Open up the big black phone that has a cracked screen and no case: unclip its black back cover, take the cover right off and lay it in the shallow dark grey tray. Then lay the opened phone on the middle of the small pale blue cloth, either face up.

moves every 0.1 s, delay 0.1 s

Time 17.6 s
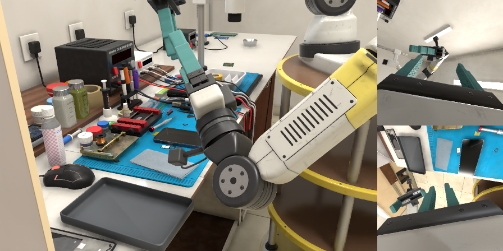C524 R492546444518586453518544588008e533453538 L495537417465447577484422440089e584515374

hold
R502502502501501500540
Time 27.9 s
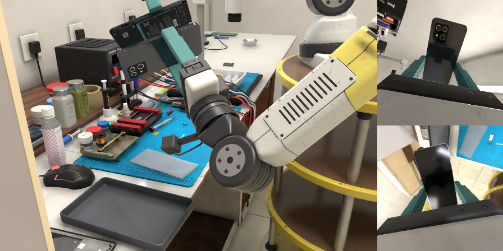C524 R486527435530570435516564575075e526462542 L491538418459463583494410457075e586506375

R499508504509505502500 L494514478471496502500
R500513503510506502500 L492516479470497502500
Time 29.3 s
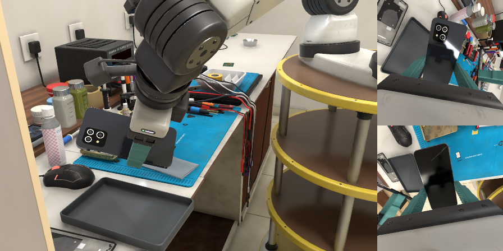C524 R489563430506597475541521589075e531457512 L477571387475583551517452586075e567487396

R504526497510506502500 L497526489474513495500
R504526498510506502500 L498525490474514494500
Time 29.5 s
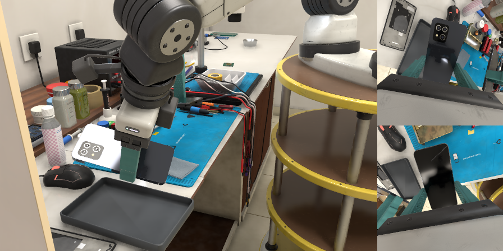C524 R490569429504598482545514588075e532459505 L476576384482592536524469592075e562487401

R503525499510506502500 L499523492477513494500
R503524499509505502500 L500521494480511493500
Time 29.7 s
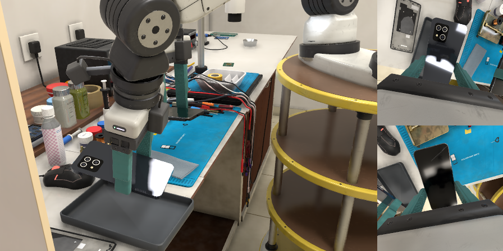C524 R490575429503599490549508587075e532461499 L475582382489597521533484593075e558487407

R503521499507505502500 L502518495484509494500
R502518501506504501500 L502514497487508495500
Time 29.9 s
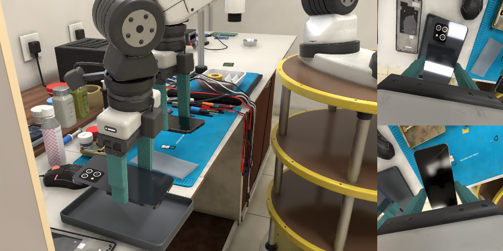C524 R491580429501600495552503586075e532464493 L475586380495599509539494592075e554488411

R501513501504502501500 L502511499491505496500
R501510501502501501500 L501508501495503498500
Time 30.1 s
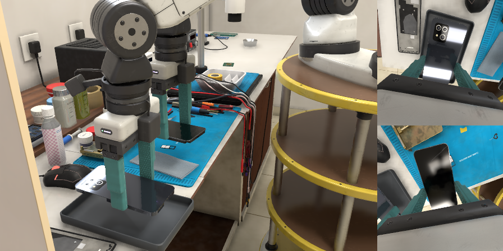C524 R491584429501600499553501585075e532466490 L476588380499600502543499590075e552489414

R501506501501501501500 L502506501
R501504501 L502503501
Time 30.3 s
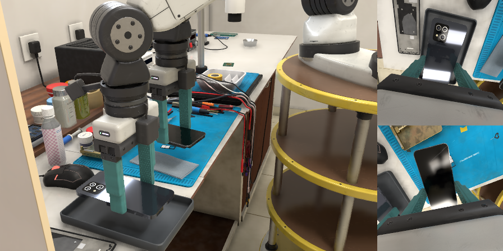C524 R491585429500600500554500584075e532467489 L476590380499600500544500590075e551490415

R501501500 L501501501
hold
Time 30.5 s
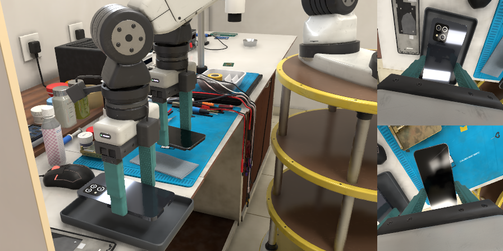C524 R491586429500600500554500584075e532467489 L476590380499600500544500590075e551490415

hold
hold
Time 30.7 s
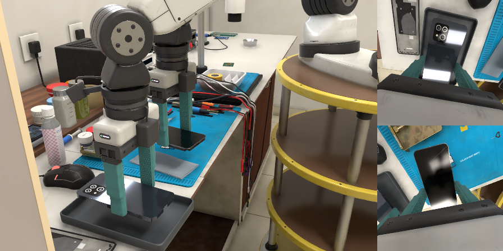C524 R491586429500600500554500584075e532467489 L476590380499600500544500590075e551490415

hold
hold
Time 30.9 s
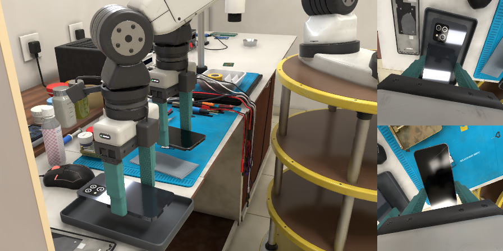C524 R491586429500600500554500584075e532467489 L476590380499600500544500590075e551490415

hold
R501499500
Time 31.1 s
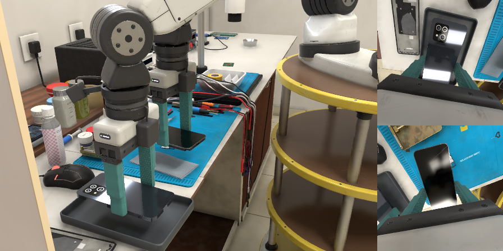C524 R491586429500600500554500584075e532467489 L476590380499600500544500590075e551490415

hold
hold
hold
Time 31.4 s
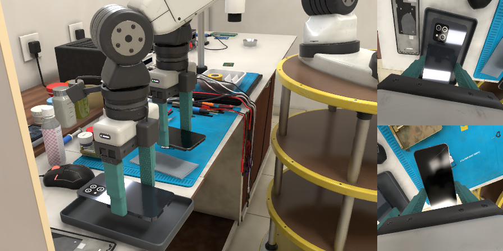C524 R491586428500600500554500584075e532467489 L476590380499600500544500590075e551490415

L502504502499500499500
L502510502499499499500
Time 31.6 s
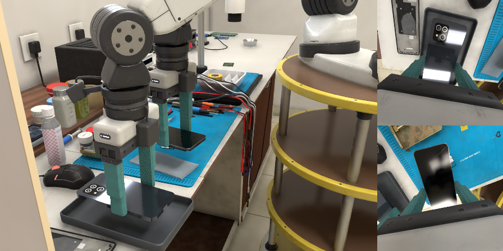C524 R491586428500600500554500584075e532467489 L476591380500600500544500590075e551491415

L502515502
L502517501500499500500
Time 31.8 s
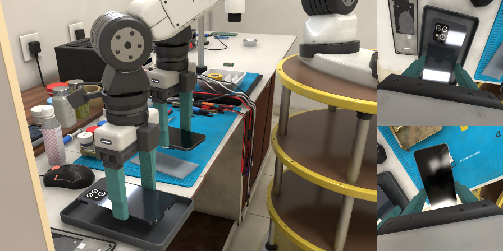C524 R491586428500600500554500584075e532467489 L476594380500600500543500590075e550492415

L502515502
L501510501
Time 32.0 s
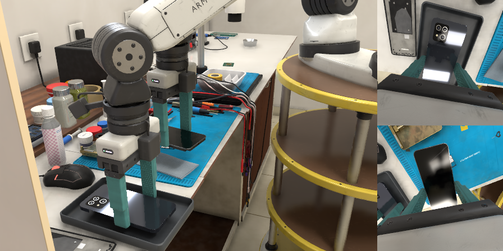C524 R491586428500600500554500584075e532467489 L476598380501600500542500591075e550494415

L501505501
L501503501
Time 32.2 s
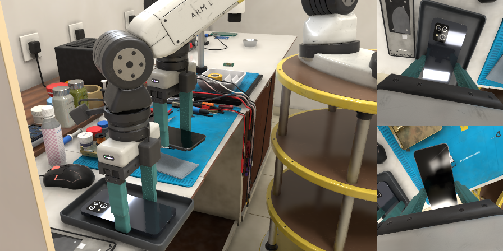C524 R491586428500600500554500584075e532467489 L476600380500600500542500591075e550495415

L501501501
hold
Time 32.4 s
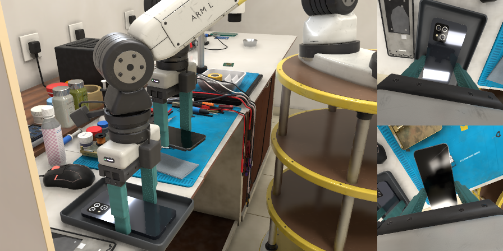C524 R491586428500600500554500584075e532467489 L476600380501600500542500591075e549496415

L501500501
hold
L501500501500500500514
L501500501500500500511
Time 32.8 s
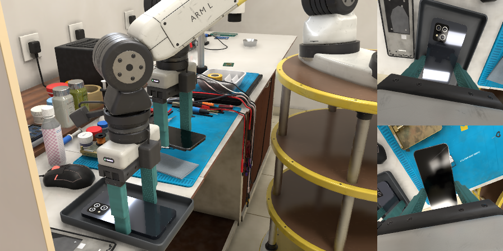C524 R491586428500600500554500584075e532467489 L476600380501600500542500591075e549496415

hold
hold
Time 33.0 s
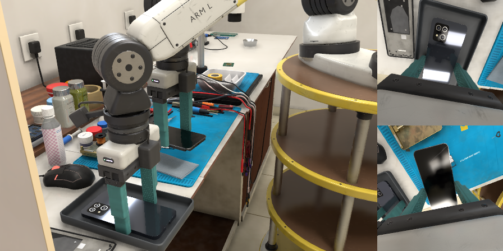C524 R491586428500600500554500584075e532467489 L476600380501600500542500591075e549496415

hold
hold
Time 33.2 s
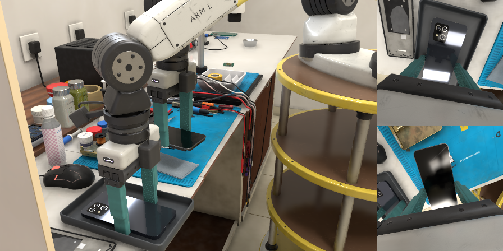C524 R491586428500600500554500584075e532467489 L476600380501600500542500591086e549496415

hold
hold
L501493501
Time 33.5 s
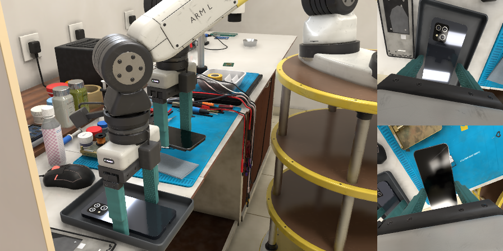C524 R491586428500600500554500584075e532467489 L476600380501600500542500591086e549496415

R500499499 L502485501
R499502494 L503474501
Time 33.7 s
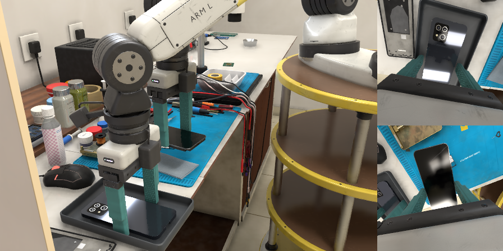C524 R491586428500600500554500584075e532467489 L476599380501600500542500591086e550494415

R497507491 L504466500
R497513491501500500500 L506461499
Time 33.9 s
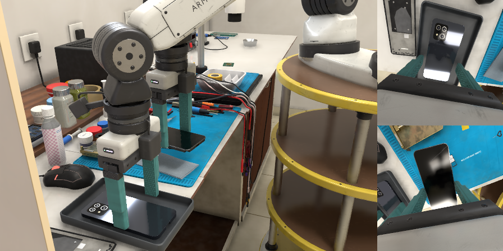C524 R490587426500600500554500584075e532470487 L477592380500600500542500591086e551489415

R498518494 L508459499
R499519497 L512460498
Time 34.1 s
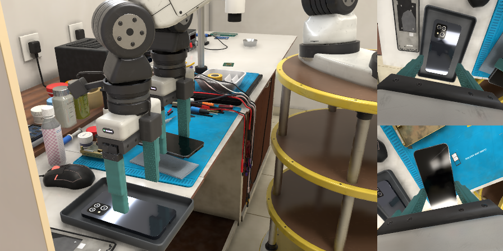C524 R490591424501600501554499584075e531473484 L478584380500600500542500591086e554484416

R500517500 L514465498e509479504
R501512500 L513474498
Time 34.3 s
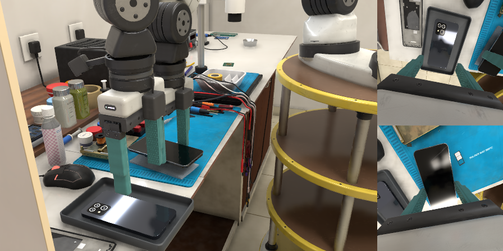C524 R489595424500600501554499584075e530476483 L480576379500600500542500591086e557478417

R500507500 L509484499
R500504501 L505493500
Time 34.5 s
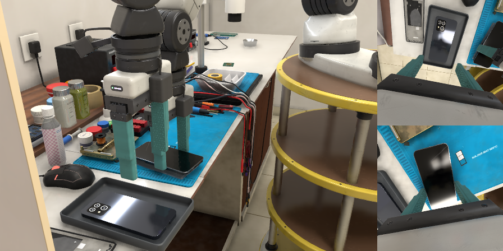C524 R489597424500600501554499584075e529477482 L483571379500600500542500591086e558475417

R501503501
R501501501
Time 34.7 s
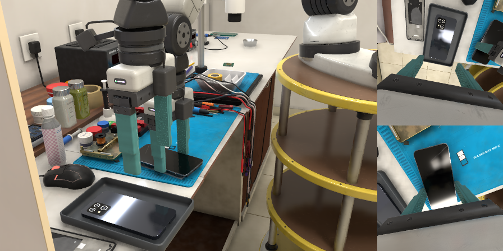C524 R489599424500600501554499584075e529478482 L483570379501600500542500591086e558474417

hold
hold
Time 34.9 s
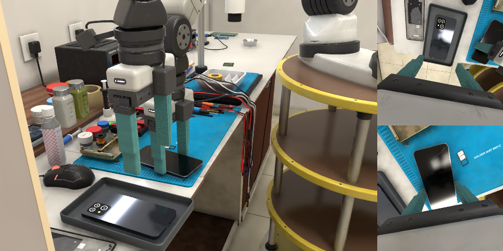C524 R489599424500600500554500584075e529478482 L483570379501600500542500591086e558474417

R501500501500500500514
hold
